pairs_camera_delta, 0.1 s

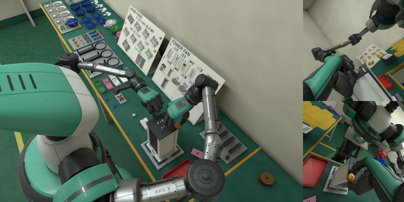R 103 97 853, 3 61 79, -95 27 -16, 28, tips 15 26 124, 24 68 126, 6 68 125, -10 40 66, -22 39 59. L 17 68 890, 42 89 18, -35 -3 94, 0, tips 21 -44 80, 17 -48 125, 6 -43 75, -10 -40 66, -22 -39 60. Base. Camera 985, -4 -61 -79

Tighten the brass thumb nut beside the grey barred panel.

R: position x=+2 y=+1 z=+0 thumb thumb_x=+0 thumb_y=+0 thumb_z=+0 index index_x=+0 index_y=+0 index_z=+0 middle middle_x=+0 middle_y=+1 middle_z=+0 ring ring_x=+0 ring_y=+0 ring_z=-1 little little_x=+0 little_y=-1 little_z=+0 | L: position x=+1 y=+5 z=+3 rotation rx=+0.1 ry=-0.2 rz=+0.2 thumb thumb_x=+0 thumb_y=+0 thumb_z=+0 index index_x=+0 index_y=+5 index_z=-2 middle middle_x=+0 middle_y=+0 middle_z=+1 ring ring_x=+0 ring_y=+0 ring_z=+1 little little_x=+0 little_y=+0 little_z=+0
